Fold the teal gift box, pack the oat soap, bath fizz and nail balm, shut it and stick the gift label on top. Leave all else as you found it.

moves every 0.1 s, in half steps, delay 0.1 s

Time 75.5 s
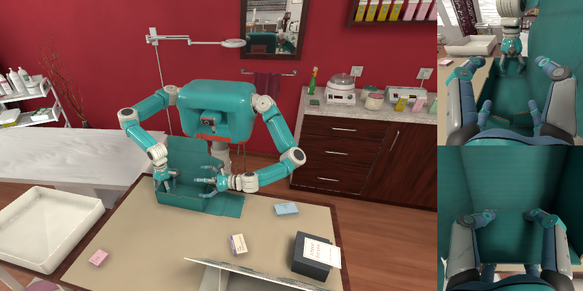C533 R427689451500600500414500450043t500459623i541500624m500515624r484500624e381622505 L475667437405517525507431572105t500560623i559500624m500441623r440500624e582664469

Rt500528490i461500483m500468474r534500473 Lm500486496
Rt500528488i460500479m500466469r535500468 Lr494500498
Rt500516493i475500486m500473476r528500474
Rt500515493i473500484m500468473r533500471
Lm500486496r494500498
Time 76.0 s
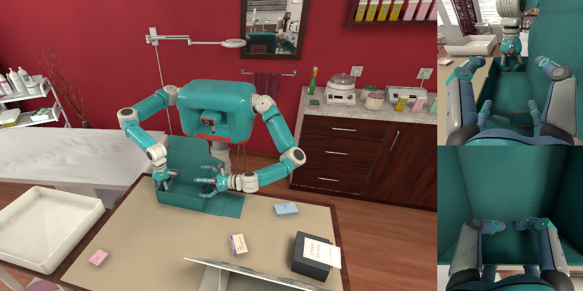C533 R426689451499600500413499450012t500481618i520500618m500506618r494500619e381622505 L475667437405517525506431572105t500560623i559500624m500441623r440500623e582664469

Rt500515492
Ri472500482m500467471r534500469 Lm500485496
Ri473500483m500468472r532500470
Rt500507497i486500493m500483489r518500488
Rt500499500i500500499m500500499r500500499
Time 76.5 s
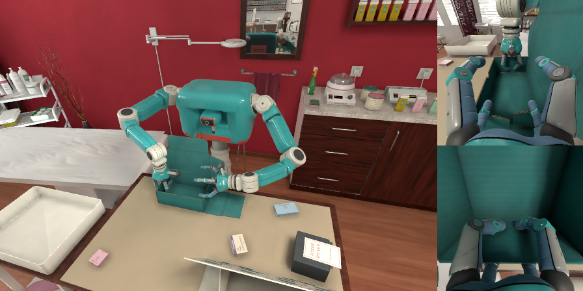C533 R426689451499600500413499450012t500480619i520500620m500506621r494500621e381622505 L475667437405517525506431572106t500560623i559500624m500440623r441500623e582664469

R510496498t500498500i502500500m500501500r499500500 Lm500486496
Rt500497500i503500500m500502499r498500499
Rt500497500i504500500m500503499r498500499 Lr494500499
Rt500490502i510500501m500514500r487500500
Rt500485503i514500502m500524501r475500500
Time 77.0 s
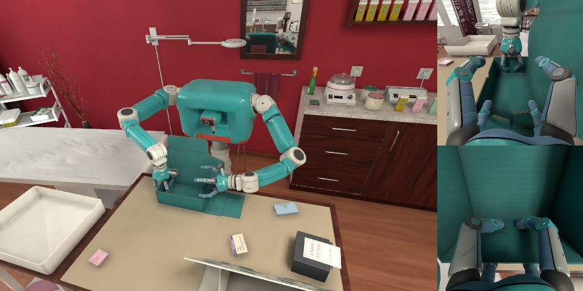C533 R427689451500600500413500450030t500472620i527500620m500516621r485500621e381622505 L475667437405517525507431572106t500560623i559500624m500440623r440500623e582664469

R503498500t500484504i515500503m500526501r473500500 Lr494500499
Ri512500503m500514502r484500501
Rt500502501i505500501m500504501r496500501
Rt500504500r502500501
Rt500503499i495500499m500497500
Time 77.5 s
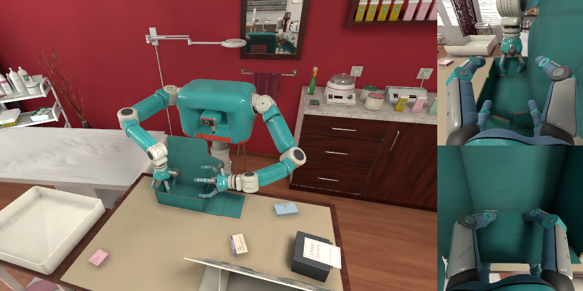C533 R427689451500600500414500450058t500462623i540500623m500533623r466500623e381622505 L475667437405517525507431572106t500560623i559500624m500440623r440500623e582664469

Rt500512497i479500495m500482495r517500495
Rt500524491i465500486m500468485r531500485
Rt500529487i461500479m500464478r536500478
Rt500514494i478500489m500482490r518500490
Rt500484508i519500508m500525509r476500510
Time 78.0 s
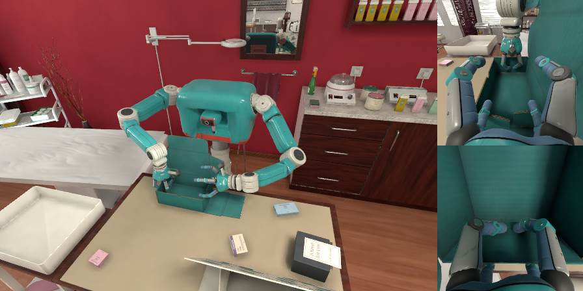C533 R427689451500600500414500450014t500484615i516500616m500511615r489500614e381622505 L475667437405517525507431572106t500560623i559500624m500440624r440500623e582664469

Rt500479509i522500509m500529510r471500511
R503496500t500481507i525500508m500532508r468500509 Lr494500498
Rt500495501i517500503m500509502r491500502 Lm500487496
R499496499i506500501m500497500r503500499
Rt500503499i495500499m500493499r507500498
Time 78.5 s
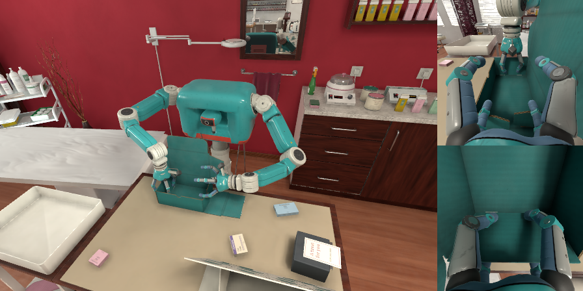C533 R427688451500600500414500450059t500465624i542500625m500537624r463500624e381622505 L475667437405517525507431572106t500560623i559500624m500440624r440500623e582664469

Rt500503499i491500498m500495499
Rt500504499i492500498
Rr501500500
Rt500504499i497500499
hold
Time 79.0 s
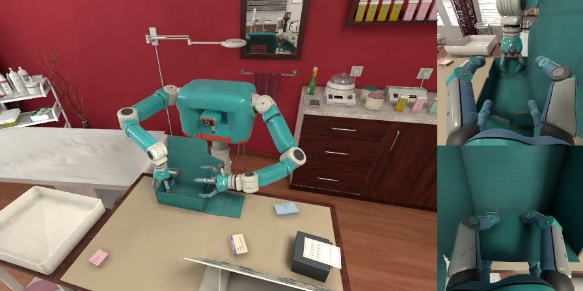C533 R427688451500600500413500450052t500467623i533500623m500532623r468500623e381622505 L475667437405517525507431572106t500560623i559500624m500440624r440500623e582664469

R500498500507500498500i497500500
R502496504515500495500t500503500
R502494507522500493500
R502494507525500493500
R505494507524500495500
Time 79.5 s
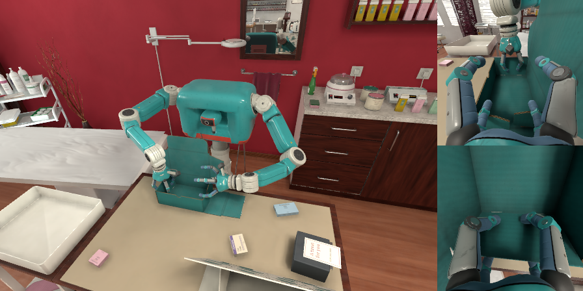C533 R428687453505599516414512451049t500470623i532500623m500532623r468500623e384623503 L475667437405517525507431572106t500560623i559500624m500440624r440500623e582664469

R503494506524500495500
R502496507524500495500t500499500i498500499 Lr494500499
R502496507522500493500t500498500
R503496508524500492500i497500499
R502496507525500493500
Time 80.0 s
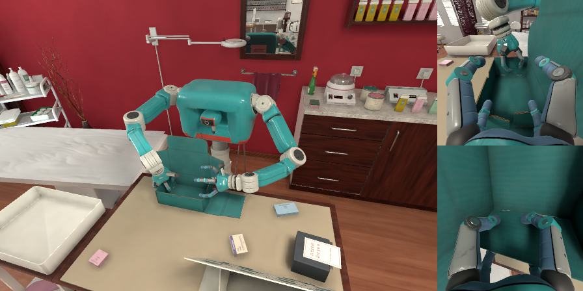C533 R428686455510593535415526455050t500469623i532500623m500532623r468500623e391625500 L475667437405517525507431572106t500560623i559500624m500440624r440500623e582664469

R500500506522500496500
R502506504518500495500
R502508504511500497500
R500504503506500500500
Ri499500500
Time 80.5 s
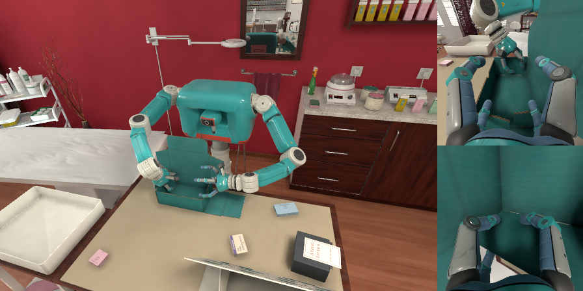C533 R429687457513587548416535459050t500469623i531500623m500532623r468500623e397628498 L475667437405517525507431572106t500560623i559500624m500440624r440500623e582664469

hold
hold
hold
Ri499500501 Lm500487495
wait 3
Ri499500500 Lm500486496
Ri500500499
hold
Lm500485496
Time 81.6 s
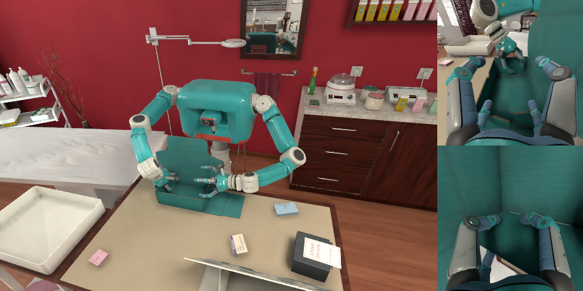C533 R429687457513587548416535459050t500469623i532500623m500532623r468500623e397628498 L475667437405517525507431572106t500560623i559500624m500440623r440500623e582664469

hold
hold
Lr494500498
hold
hold
hold
hold
Ri500500501
hold
hold
hold
Ri499500500 Lm500486496
hold
Lr493500499
Ri499500499
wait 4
Lm500487496
Rt500505500i501500500m500494500r505500500 Lr494500498
R500500497i501500500
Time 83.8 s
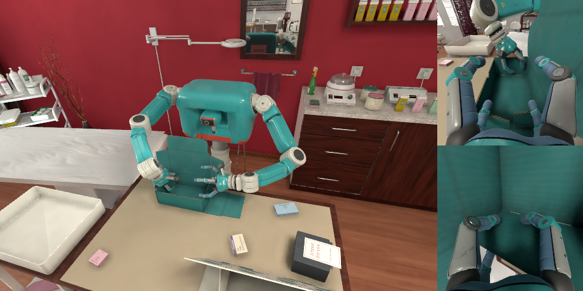C533 R429687457513587548416535459045t500471623i532500623m500530623r470500623e397628498 L475667437405517525507431572106t500560623i559500624m500440624r440500623e582664469

Rt500505500m500494500r505500500
R500502500t500505500m500494500r505500500
Rt500505500m500494500r505500500
Rt500501500m500494500r505500500
Rt500499500m500494500r505500500
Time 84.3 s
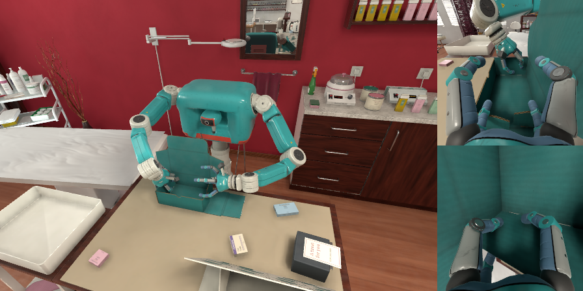C533 R429687457513587548416535459033t500476623i533500623m500522624r476500623e397628498 L475667437405517525507431572106t500560623i559500624m500440624r440500623e582664469

Rm500494500r505500500
Rm500494500r505500500
Rm500494500r505500500
Rr506500500
Rm500499499r506500500
Rr504500500
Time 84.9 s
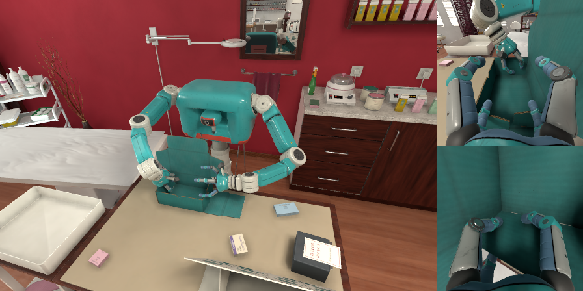C533 R429687457513587548416535459028t500474623i533500623m500516624r484500624e397628498 L475667437405517525507431572106t500560623i559500624m500440624r440500623e582664469

Rt500507498i491500498m500489495r508500496
Rt500513494i481500494m500479489r517500489
Rt500519491i474500489m500472482r525500482
Rt500515493m500476485r521500486
Ri489500495m500479487r518500489
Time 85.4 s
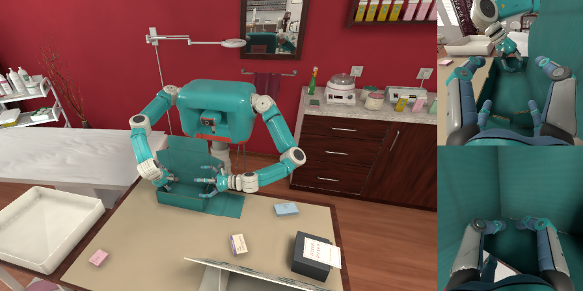C533 R428688457512587548416535459012t500483620i517500618m500508621r492500620e397629498 L475667437405517525506431572106t500560623i559500624m500440624r440500623e582664469

hold
hold
Ri489500495
Lm500488495
R507502498
R507506498
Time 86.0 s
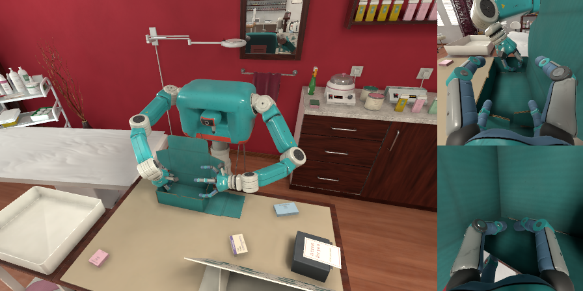C533 R428688457512587548416535459011t500483620i517500619m500508621r492500620e397629498 L475667437405517525506431572105t500560623i559500624m500441623r440500623e582664469

R507508498i488500494 Lm500486496
R508508497
R508512497
R508514497
Rt500511494i489500495m500479485r519500487
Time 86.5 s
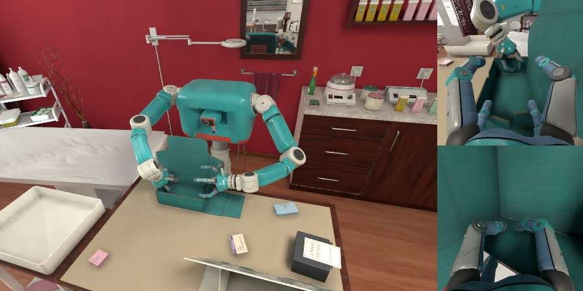C533 R428689457512587548416535459011t500483620i517500619m500508621r492500620e398629498 L475667437405517525507431572106t500560623i559500624m500440623r441500623e582664469

R507514498
Lm500487497
hold
Rt500508496i492500496m500485491r513500492
Rt500502499i498500499m500496498r503500498
Rt500499500i501500500m500501500r499500500
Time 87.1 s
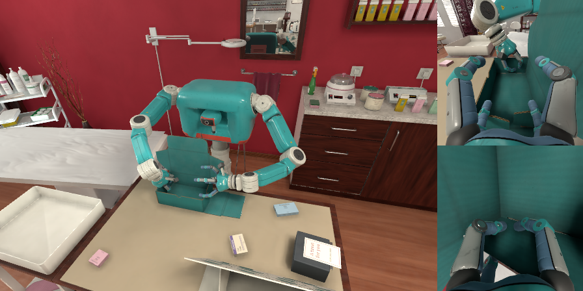C533 R428689457512587548416535459012t500483620i517500618m500508621r491500620e397629498 L475667437405517525507431572107t500560623i559500624m500440623r441500623e582664469

Rt500498500i503500500m500502500r498500500
Rt500497500i504500501m500503500r497500500
Rt500494500i507500501m500507500r493500500
Rt500485502i516500504m500522501r479500502 Lm500488496
Rt500486503i520500504m500525501r476500502
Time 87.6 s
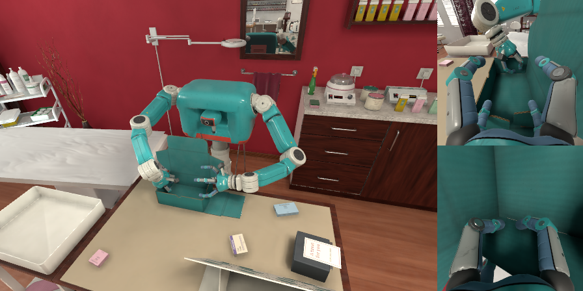C533 R429690457512587547416534458038t500471622i529500621m500523622r477500622e397630498 L475667437405517525507431572106t500560623i559500624m500440624r440500623e582664469

Rt500493502i519500503m500519500r483500501
Rt500500501i514500501m500506500r495500500
Ri509500500m500499500r501500500
Rm500497501r502500501 Lr493500499
Rt500505499i496500500m500495499r505500499
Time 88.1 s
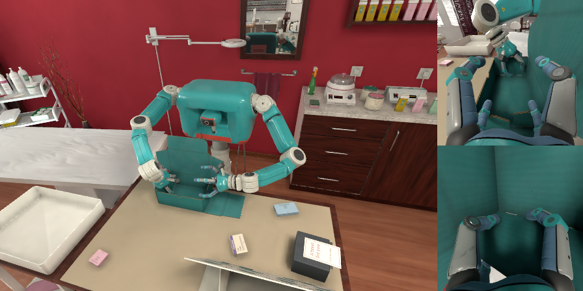C533 R429690457512587548416535458051t500468623i543500623m500532623r468500623e398630498 L475667437405517525507431572106t500560623i559500624m500441624r440500623e582664469

Rt500514495i479500496m500482494r518500494
Rt500521491i467500490m500473488r527500488
R499502499t500514494i477500493m500482493r518500493
Rt500509498i490500497m500492498r508500498 Lr494500498
Rt500502502i503500503m500497501r504500501
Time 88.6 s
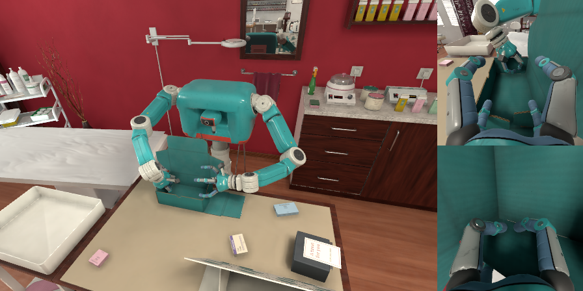C533 R429690457512587548416534458017t500485618i516500616m500515617r485500617e398630498 L475667437405517525507431572106t500560623i559500624m500441624r440500624e582664469

Rt500498503i508500505m500501502r500500502
Rt500494503i510500504m499505503r496500502
R500502500504502496500i509500503m499506503r494501503
R499504501508502497500t500495502i507500502m499506502r494501502
R499506501511502497500t500501501i502500501m500502502r498500502
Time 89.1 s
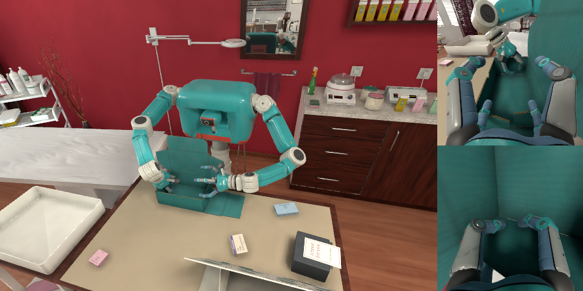C533 R429690457513586550416536459028t500479622i527500622m500521621r480500621e400630497 L475667437405517525507431572106t500560623i559500624m500441624r440500623e582664469

R499506501511502497500t500493501i500500501m500507502r493500502
R497508503511502497500t500487501i504500501m500510502r489500502
R496508502511502497500t500486501i504500501m500509501r490500501
Rt500494500
Rt500500499i502500500
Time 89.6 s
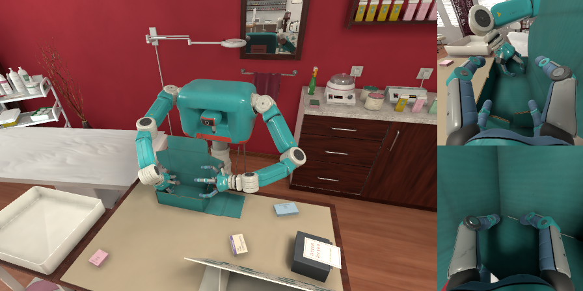C533 R430691457514582555417540461052t500466623i531500623m500531623r469500623e405632496 L475667437405517525507431572106t500560623i559500624m500440623r440500623e582664469

Rt500502500i502500500
R494506503
hold
hold
Rt500504500m500496500r504500500
Rt500505500m500494500r505500500
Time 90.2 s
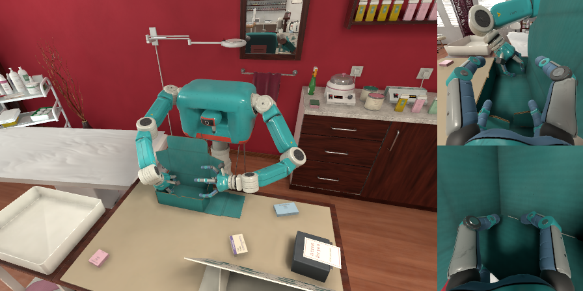C533 R430691457514582555417540461049t500469623i532500623m500531623r469500623e405632496 L475667437405517525507431572106t500560623i559500624m500440624r440500623e582664469

Rt500505500r505500500 Lm500487495
Rt500505500i501500500m500494500r505500500
Rt500505500i500500501m500494500r505500500
Rt500505500i500500501m500494500r505500500 Lm500487496
Rt500501500m500494500r506500500
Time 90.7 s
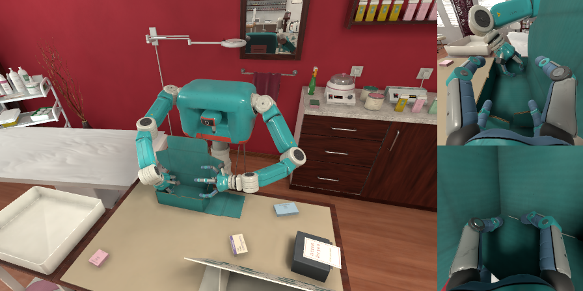C533 R430691457514582555417540461034t500476624i532500623m500523624r476500623e405632496 L475667437405517525507431572105t500560623i559500624m500441623r440500623e582664469

Rm500494500r506500500
Ri501500500m500499500r506500500
Rt500504498i495500498m500495497r504500498 Lm500486496
Rt500511496i486500496m500486493r512500494
Rt500516493i478500492m500478488r520500489
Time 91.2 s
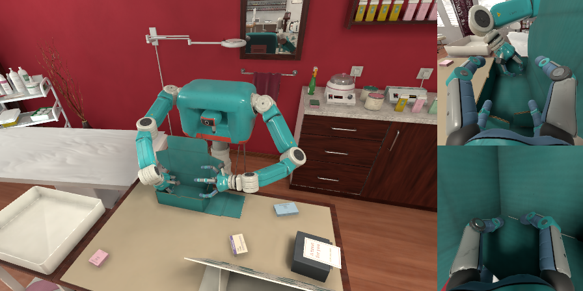C533 R429691457513582555417540461024t500481622i524500621m500518623r482500623e405632496 L475667437405517525507431572106t500560623i559500624m500441623r440500623e582664469

Rt500515493i479500491m500477487r522500487
Rt500509496i487500494m500477487
Rt500503499i497500499m500477487r521500488 Lm500486497r493500498
Ri501501501m500477486
Rt500501500i501501501m499478487r520501488
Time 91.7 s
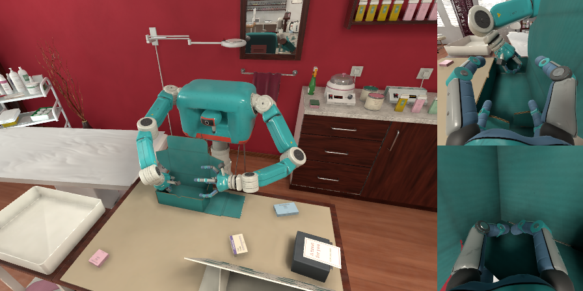C533 R429691457511582556417538460013t500489619i511500616m500515622r485500621e406632496 L475667437405517525507431572106t500560623i559500624m500440624r440500623e582664469

Ri500501500m499479486r519502488 Lm500487496
Ri499502500m499479487r519502488
Ri499502500m498479487r519502488 Lm500488496
Ri499502500m498479487r519502488
Ri499503500m498479487r519503489
Ri499503499m498479486r519503488
Rt500501499i499503499m497479486r519503488
Ri499503500m497479487r519503488 Lm500488495
Rt499500500i499504500m497479486r519504488
Ri499504500m497478486r519504487
Rt499500500i499504499m497478485r519504487
Rt499500500i499504499m497478485r519504487
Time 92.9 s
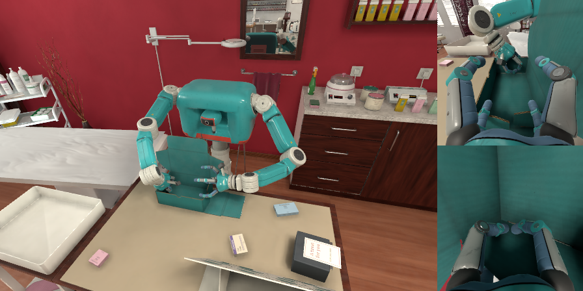C533 R429691457510582556417538459013t500488619i512500616m500514621r486500621e406632496 L475667437405517525507431572105t500560623i559500624m500441623r440500623e582664469

Rt499500500i499504499m497478485r519504487 Lm500487496
Rt499500500i499504499m496478485r519504487
Rt499498502i501504501m496483490r515504491
R500508500t499496502i504504502m496486492r512505493
R500510500505508491500t500495502i507504503m496488493r510505494
R500512500i507505503m496490494r508504495
R500514500508508491500i505504502m496491495r507504496
R499516501i502500501m497492496r507504497 Lm500487497
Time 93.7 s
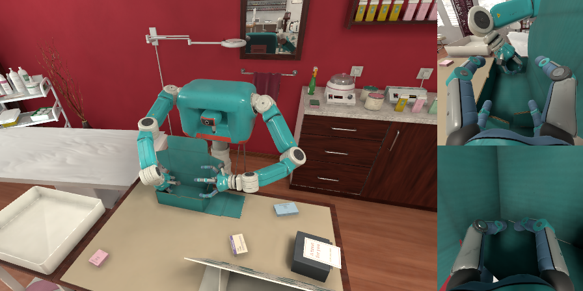C533 R429691457511582556417539460020t500482621i519500620m500515622r484500621e408632496 L475667437405517525507431572107t500560623i559500624m500440623r441500623e582664469

R499518501510508493500t500502499i501500501m500493497r505500498
R499518501i501500501
Rm500494497 Lm500490497r493500498
Rt500501500i501500500
R497518503511506491500r505500498 Lm500492497
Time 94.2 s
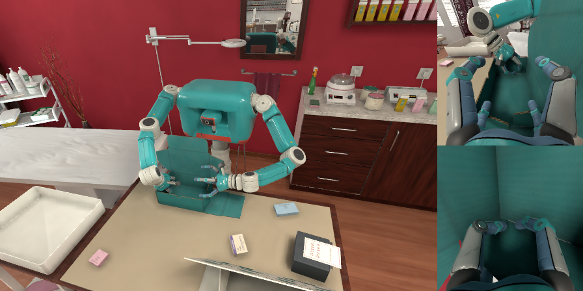C533 R429691457511582556417538460019t500483621i521500621m500516622r483500622e408632496 L475667437405517525507431572109t500560623i559500624m500438623r441500623e582664469

hold
Ri501500500 Lm500492498
Rt500502498i498500499m500491496r508500496 Lm500493498
Rt500511494i485500493m500479488r520500489
Rt500520487i473500483m500468475r532500476
Rt500521485i473500481m500465470r534500472 Lm500494498r492500498
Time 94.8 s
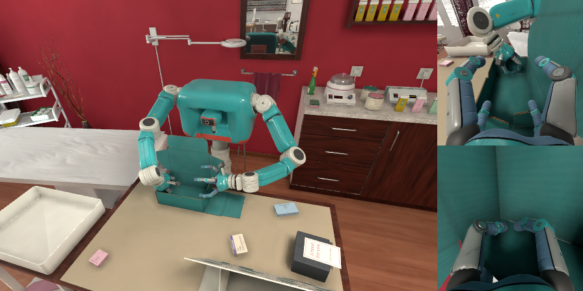C533 R429691457510582556417538460010t500491617i511500616m500515621r485500621e408632495 L475667437405517525507431572108t500560623i559500624m500438623r441500623e582664469

Rt500517488i479500485
Ri481500487 Lm500494498
Lm500495498
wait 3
Rt500508494i489500493m500478486r521500487 Lm500494499
Rt500501499i499500499m500498499r502500499
Rt500499500i501500500m500501500r499500500
Ri501500500m500499500r501500500
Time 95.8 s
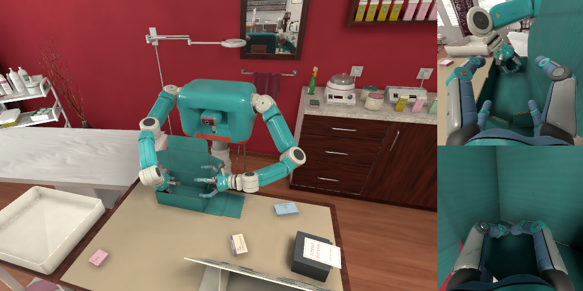C533 R429691457511582556417538460014t500490618i511500616m500517622r483500622e409632495 L475667437405517525507431572107t500560623i559500624m500440623r441500623e582664469

Rm500499499r502500499
Rm500498499
Rt500502499i499500500m500497499r503500499 Lm500495498r491500498
Rm500496499r504500499
Rr505500499
Rt500502499m500495498r505500498 Lm500494499
Rr506500498
Rt500492501i510500502m500506499r496500499
Rt500482504i521500506m500513500r489500500
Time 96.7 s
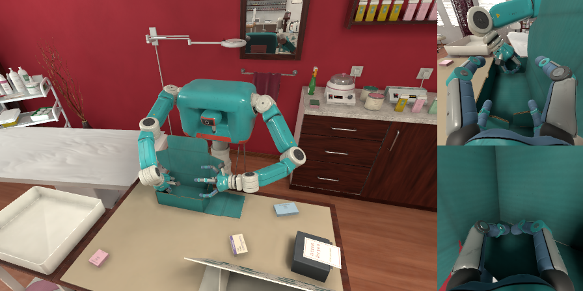C533 R429691456512582555417539460021t500486618i516500617m500520622r481500621e408632495 L475667437405517525507431572106t500560623i559500624m500441623r441500623e582664469

Rt500479505i522500506m500515500r486500500
Rt500487503i512500504r486500500
Rt500495502m500505501r493500501
Rt500499501m500501501r498500502
Ri502500502 Lr490500498
hold
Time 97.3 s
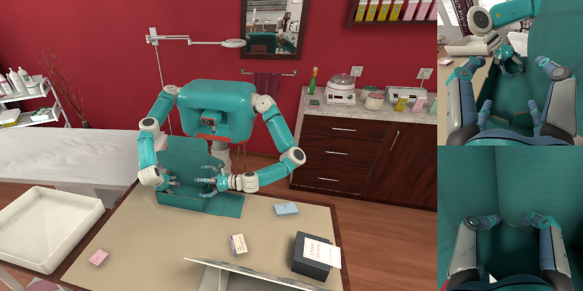C533 R430691456514583555417540461050t500469623i530500622m500532623r467500623e408632496 L475667437405517525507431572106t500560623i559500624m500441624r441500624e582664469

R493514510513502495500i503500502r501500500 Lm500494498
R493508510511502497500t500499500i504500502
R493502507507502498500
R493494507504502498500i504500502
R493488505499502499500i504500501 Lm500492498
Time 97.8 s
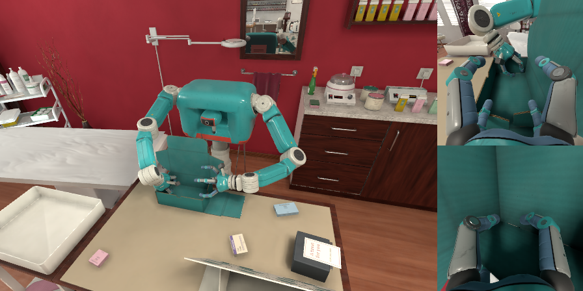C533 R429690457513583555417539460051t500468623i532500624m500532623r468500623e405632496 L475667437405517525506430571103t500560623i559500624m500443624r440500624e582664469

R493484499487504502500i504500501 Lm500490498r491500497
R494482495476504505500i500500499
R497484492469502507500i498500499
R498486490468502506500 Lm500489497
R497486492468500506500
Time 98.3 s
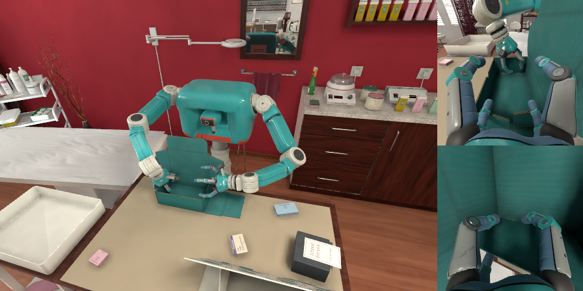C533 R428687455509593535415526455051t500468623i532500623m500532623r468500623e391626500 L475667437405517525506430571104t500560623i559500624m500443624r441500623e582664469

R495486490468500508500
R495486490468500508500e465470514 Lm500488497
R497486489468500508500
R495486490468502508500 Lm500487496r490500497
R498488493475502507500
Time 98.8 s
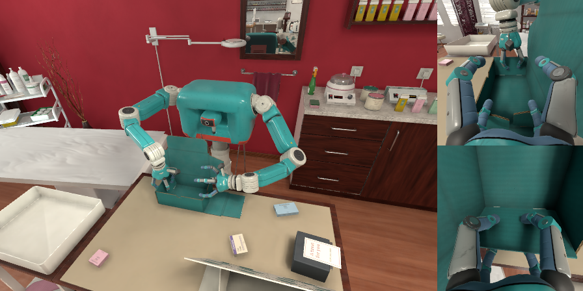C533 R427684451501600505414504450051t500468623i533500624m500532623r468500623e382619504 L475667437405517525506430571104t500560623i559500624m500442624r441500623e582664468

R497496497487500505500i498500499 Lm500487496
R499500499
R499500499500500500500
Rt500501500 Lm500487496
hold
R497484500
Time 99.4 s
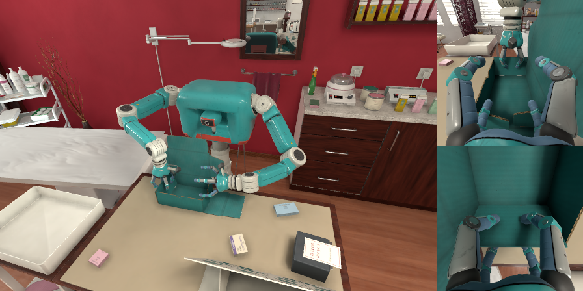C533 R427683451500600500413499450051t500468623i532500623m500532623r468500623e380618505 L475667437405517525506430571105t500560623i559500624m500441623r440500623e582664468

R490464502i498500500
R480452504500500497500 Lm500486496
R469452507498500493500
R457460512498500487500
R450470513497500483500
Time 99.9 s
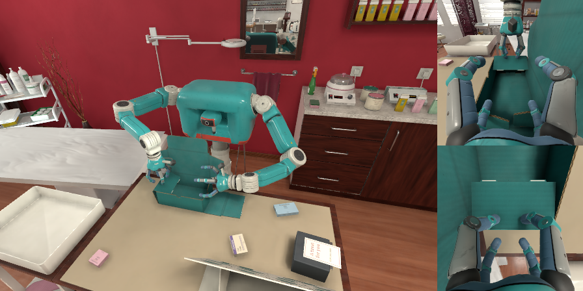C533 R421672453505600498414503450050t500468623i531500623m500532623r468500623e374613510 L475667437405517525506430571105t500560623i559500624m500441624r440500623e582664469

R443486515495500479500i501500500
R440500515495500476500i501500500
R455506510497500483500
R482504505498500493500
hold
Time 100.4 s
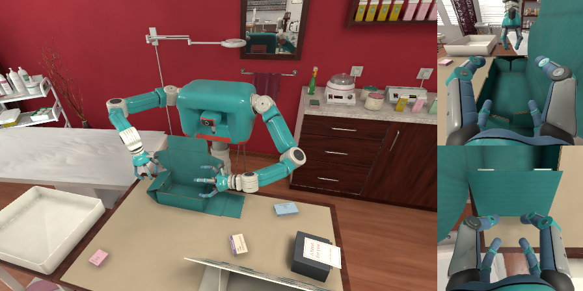C533 R409671456520598494415514449050t500468623i532500623m500532623r468500623e362615522 L475667437405517525506430571105t500560623i559500624m500441624r440500623e582664468

hold
Lm500486495
hold
R500500497
R501500496 Lr490500498
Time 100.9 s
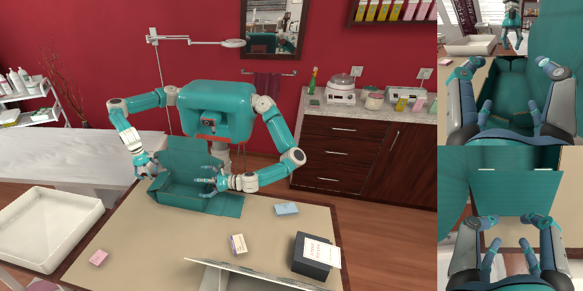C533 R409671456520598494415514449050t500468623i532500623m500532623r468500623e362615521 L475667437405517525506430571105t500560623i559500624m500441623r440500623e582664468

R501500496
hold
hold
R500512500497500486500
R499526499492500471500 Lm500485496
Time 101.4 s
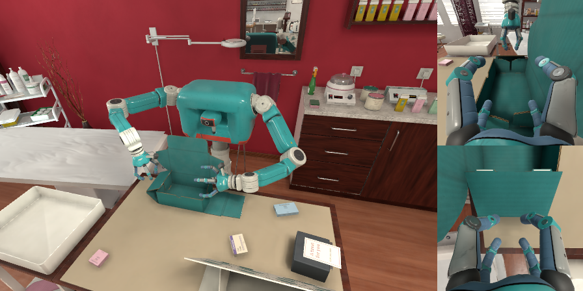C533 R410674456527596493416519449050t500468623i532500623m500532623r468500623e362616522 L475667437405517525506430571105t500560623i559500624m500441623r440500624e582664468

R497532500492500465500
R499530499493500469500 Lr491500497
R503524497495500479500
R504518498497502489500 Lm500487496
R508516497
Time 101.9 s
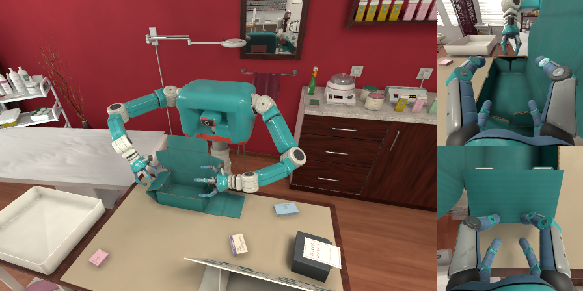C533 R410679455545588487421533448050t500468623i531500623m500532623r468500623e358625528 L475667437405517525506430571107t500560623i559500624m500440623r440500623e582664468

R513516498
R515520498i503500502
R518524498t500499500
R522528496i504500503 Lm500488496
R522532496t500498501i506500503
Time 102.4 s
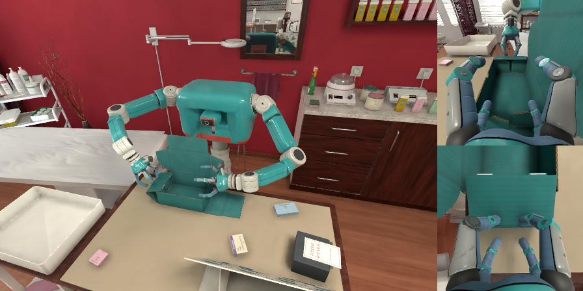C533 R411680454546588486421533448049t500470622i527500621m500532623r468500623e358626528 L475667437405517525506431572107t500560623i559500624m500439623r440500623e582664469

R521532498
Ri509500504 Lm500489496
Rt500497502i510500504
R518526501503498503500t500497503i512500504
Ri513500505
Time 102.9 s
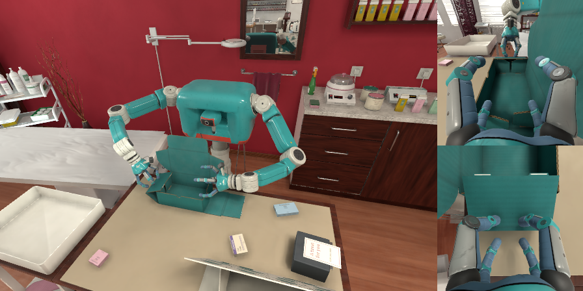C533 R412681454547587486422533448048t500471622i527500621m500532623r468500623e359627527 L475667437405517525506430572106t500560623i559500624m500440623r440500623e582664469

Rt500496503i513500505
Rt500494503i514500504
Ri515500504 Lm500489497
Rt500493503i516500504
Ri517500504
